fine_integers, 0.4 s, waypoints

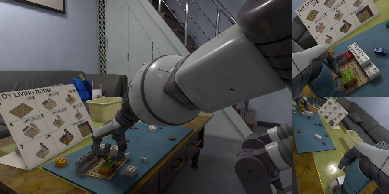R 543 -458 276, 0 0 -100, 70 71 0, 50, tips 22 23 153, 30 93 155, 6 93 154. L 547 430 46, 0 0 -100, -96 -28 0, 3, tips 24 -41 132, 27 -75 135, 9 -55 86. Camera 105 865 369, 55 -82 -16, -83 -56 1
54306,-45800,27602,11925,29041,33,4990,2172,2271,15315,2981,9300,15479,587,9301,15441,54742,43036,4557,-25130,18845,-68,346,2401,-4089,13250,2664,-7477,13478,858,-5472,8598

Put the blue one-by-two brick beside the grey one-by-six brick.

54271,-45818,27623,11920,29038,42,4964,2170,2296,15314,2980,9324,15493,585,9292,15444,55914,40984,7753,-21042,23343,-73,1038,2397,-3475,13325,2539,-8217,13570,857,-5424,9307
